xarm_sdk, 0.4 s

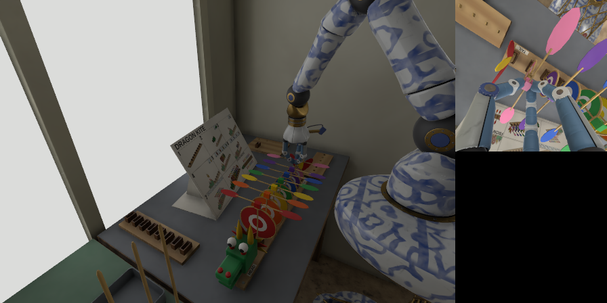R 412 -167 137, -4 -6 -100, -3 100 -6, 7, tips 0 -21 146, 6 4 146, -6 4 146. Base. Camera 186 618 592, 50 -73 -46, -84 -55 -4
arm.set_servo_cartesian([411.9, -166.7, 137.1, -176.5, -2.2, -178.7])
arm.set_gripper_position(41)
arm.move_thumb(0.0, -20.6, 146.4)
arm.move_index(5.6, 3.6, 146.0)
arm.move_middle(-6.1, 3.6, 145.8)
base.move(0.0, 0.0, 0.0)

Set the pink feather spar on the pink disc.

arm.set_servo_cartesian([411.2, -167.1, 125.3, -176.4, -2.2, -178.7])
arm.set_gripper_position(0)
arm.move_thumb(0.0, -11.8, 143.0)
arm.move_index(-4.5, -2.5, 139.6)
arm.move_middle(4.3, -2.5, 139.5)
base.move(-0.1, -0.1, 0.0)
